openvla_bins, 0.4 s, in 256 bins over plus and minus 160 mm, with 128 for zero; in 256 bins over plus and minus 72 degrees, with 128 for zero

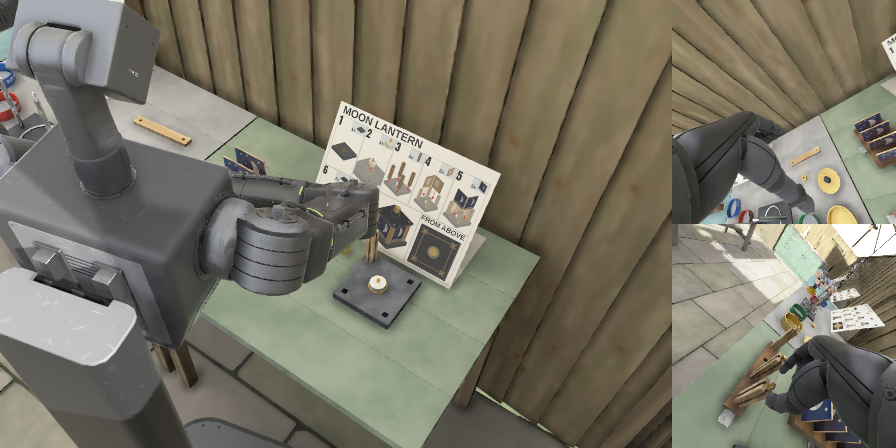R -318 8 1389, -1 65 76, -81 -45 37, 19, tips 13 17 105, 13 61 106, 6 36 62, -8 34 55, -18 33 49. L -468 -362 1279, -1 64 77, -35 71 -60, 81, tips 13 10 103, 18 -89 104, 3 -90 105, -11 -90 102, -24 -88 86. Base. Camera 2020, 1 -65 -76

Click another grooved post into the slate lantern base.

128 136 137 128 128 128 60 128 128 128 128 128 128 128 128 128 128 128 128 128 128 128 128 128 128 128 128 128 255 128 128 128 128 128 128 128 128 128 128 128 128 128 128 128 128 128 128
